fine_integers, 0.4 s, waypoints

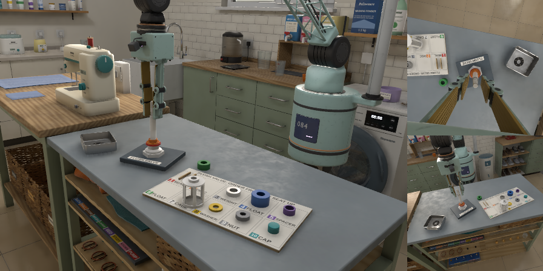R 925 -81 175, 1 0 -100, 5 -100 0, 39. Camera 1529 843 477, -63 -70 -33, -75 66 3
92544,-8111,17513,-31403,-766,-213,3948

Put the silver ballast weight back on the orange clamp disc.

92269,-4080,24976,-31422,-766,-43,5646
